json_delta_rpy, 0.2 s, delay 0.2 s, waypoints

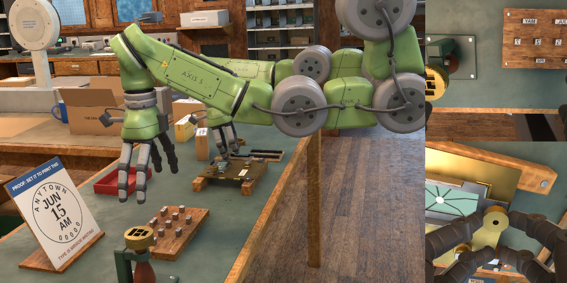R 489 -234 67, -22 -6 -97, 26 -96 0, 19, tips 18 -17 147, 18 18 147, -18 8 143, -18 -9 144. L 483 285 185, 0 0 -100, 0 -100 0, 126, tips 18 74 147, 18 -74 147, -18 -74 147, -18 74 147. Base. Camera 54 1066 535, 34 -89 -30, -94 -33 -7

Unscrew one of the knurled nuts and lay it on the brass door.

{"right": {"position": {"x": -1.0, "y": 1.1, "z": -0.6}, "rotation": {"roll": 0.4, "pitch": -0.3, "yaw": -3.5}, "grip": 0.14, "thumb": {"thumb_x": 0.0, "thumb_y": -1.0, "thumb_z": 0.0}, "index": {"index_x": 0.0, "index_y": 1.0, "index_z": 0.0}, "middle": {"middle_x": 0.0, "middle_y": 0.8, "middle_z": -0.2}, "ring": {"ring_x": 0.0, "ring_y": 0.9, "ring_z": -0.8}}, "left": {"position": {"x": -0.4, "y": -0.7, "z": 0.4}, "rotation": {"roll": 0.0, "pitch": -0.1, "yaw": 0.0}}, "base": {"forward": -0.4, "left": -0.3, "turn_left": 0.0}}
